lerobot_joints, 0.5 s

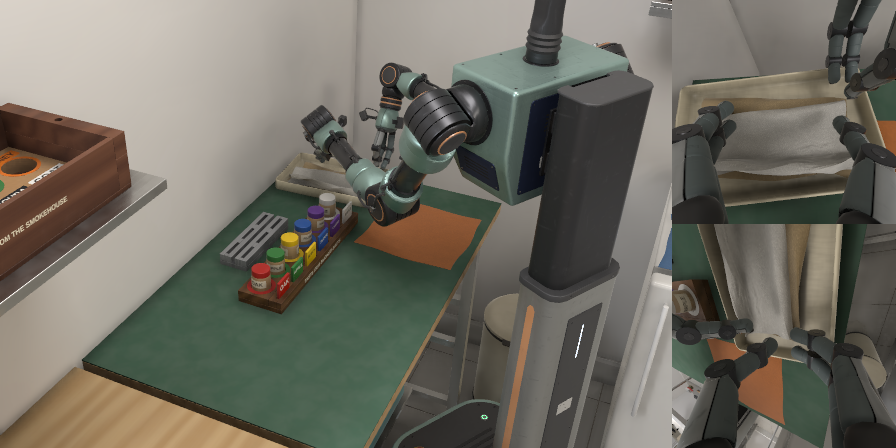R joints 48 -11 48 17 -105 72, 588 -40 70, -23 38 -90, 45 -77 -44, 14, tips 0 -16 146, 12 15 146, -12 15 147. L joints 27 -9 79 26 -83 28, 632 46 75, 32 -56 -77, -90 -43 -7, 110, tips 0 65 146, 12 -63 147, -12 -63 147. Torso joints 737. Base. Camera -927 1174 1106, 69 -49 -54, -57 -82 2
{"right_j1.pos": 47.9, "right_j2.pos": -11.3, "right_j3.pos": 47.7, "right_j4.pos": 17.3, "right_j5.pos": -105.4, "right_j6.pos": 71.9, "right_grip.pos": 11, "right_thumb_x.pos": 0.0, "right_thumb_y.pos": -15.7, "right_thumb_z.pos": 145.9, "right_index_x.pos": 11.5, "right_index_y.pos": 14.7, "right_index_z.pos": 146.4, "right_middle_x.pos": -11.5, "right_middle_y.pos": 15.4, "right_middle_z.pos": 146.6, "left_j1.pos": 27.2, "left_j2.pos": -8.5, "left_j3.pos": 78.7, "left_j4.pos": 25.5, "left_j5.pos": -83.2, "left_j6.pos": 28.2, "left_grip.pos": 87, "left_thumb_x.pos": 0.0, "left_thumb_y.pos": 64.5, "left_thumb_z.pos": 145.7, "left_index_x.pos": 11.5, "left_index_y.pos": -62.8, "left_index_z.pos": 147.0, "left_middle_x.pos": -11.5, "left_middle_y.pos": -62.9, "left_middle_z.pos": 147.0, "t1.pos": 737.2, "forward.pos": 0.0, "left.pos": 0.0, "turn_left.pos": 0.0}

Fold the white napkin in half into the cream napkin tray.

{"right_j1.pos": 48.2, "right_j2.pos": -10.7, "right_j3.pos": 47.0, "right_j4.pos": 18.0, "right_j5.pos": -105.2, "right_j6.pos": 71.5, "right_grip.pos": 11, "right_thumb_x.pos": 0.0, "right_thumb_y.pos": -15.7, "right_thumb_z.pos": 145.9, "right_index_x.pos": 11.5, "right_index_y.pos": 14.6, "right_index_z.pos": 146.4, "right_middle_x.pos": -11.5, "right_middle_y.pos": 16.0, "right_middle_z.pos": 146.8, "left_j1.pos": 27.6, "left_j2.pos": -9.2, "left_j3.pos": 77.9, "left_j4.pos": 24.6, "left_j5.pos": -83.0, "left_j6.pos": 28.2, "left_grip.pos": 88, "left_thumb_x.pos": 0.0, "left_thumb_y.pos": 64.2, "left_thumb_z.pos": 145.7, "left_index_x.pos": 11.5, "left_index_y.pos": -62.3, "left_index_z.pos": 146.8, "left_middle_x.pos": -11.5, "left_middle_y.pos": -62.5, "left_middle_z.pos": 146.8, "t1.pos": 737.2, "forward.pos": -11.4, "left.pos": 26.9, "turn_left.pos": 2.5}
